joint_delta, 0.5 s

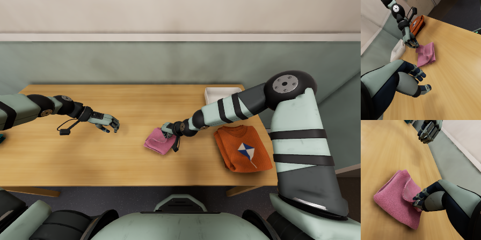R joints 118 9 46 113 13 19 -48, 446 70 72, 7 10 -99, 58 81 12, 0, tips 12 33 105, 19 41 105, 1 41 106, -11 39 102. L joints 150 49 0 100 9 -50 -112, 442 330 132, 0 1 -100, -18 98 1, 20, tips 12 -23 104, 18 -56 105, 4 -55 105, -11 -56 102. Torso joints 691. Base. Head 0 52. Camera 130 2 617, 61 0 -79, 0 -100 0

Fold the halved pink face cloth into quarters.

R526449534450581456610500t503525489i497487494m503492495r500501500 L500500500500500500500499t500500500m500500500r500500500 B500500500
